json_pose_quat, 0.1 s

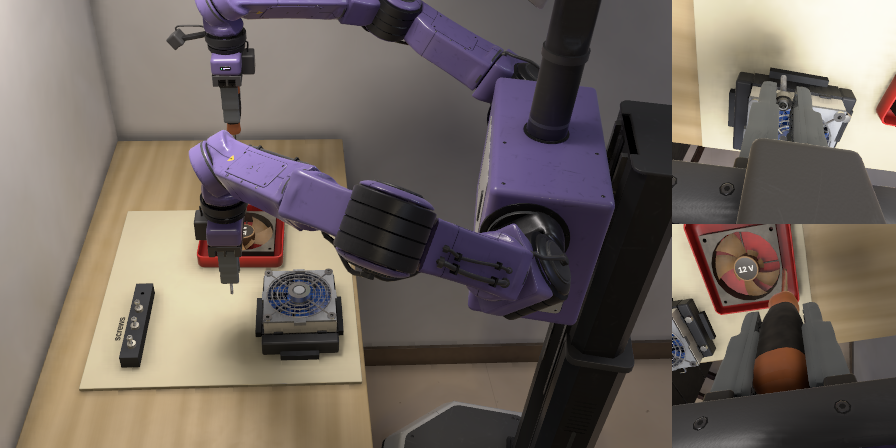R 586 -95 265, -1 1 -100, 24 -97 -1, 30. L 506 198 151, 1 0 -100, 24 -97 0, 13. Camera 196 991 948, 14 -76 -64, -98 -19 2
{"right": {"position": [0.586, -0.095, 0.265], "rotation": [0.004, -0.993, -0.121, 0.005], "gripper": 0.030}, "left": {"position": [0.506, 0.198, 0.151], "rotation": [0.001, 0.993, 0.121, 0.006], "gripper": 0.013}}

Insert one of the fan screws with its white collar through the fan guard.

{"right": {"rotation": [0.004, -0.993, -0.121, 0.004], "gripper": 0.020}, "left": {"position": [0.449, 0.207, 0.142], "rotation": [-0.001, 0.993, 0.121, 0.001], "gripper": 0.009}}
